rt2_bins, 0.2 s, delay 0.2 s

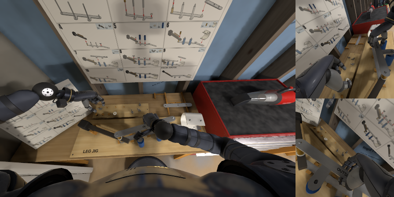R 344 -8 150, -1 8 -100, 95 30 2, 29, tips 17 25 124, 21 69 125, 4 69 125, -13 68 122, -28 68 110. L 424 259 251, -15 -20 -97, -71 70 -3, 22, tips 15 -21 125, 15 -73 126, 6 -43 74, -10 -40 66, -22 -39 59. Base. Camera 124 -3 725, 59 -3 -81, -4 -100 0

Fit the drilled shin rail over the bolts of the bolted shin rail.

0 128 128 126 128 128 128 218 128 128 128 128 128 128 128 128 128 128 128 128 128 128 128 128 128 128 128 128 128 197 128 128 128 128 128 128 128 128 128 128 128 128 128 128 128 128 128 128
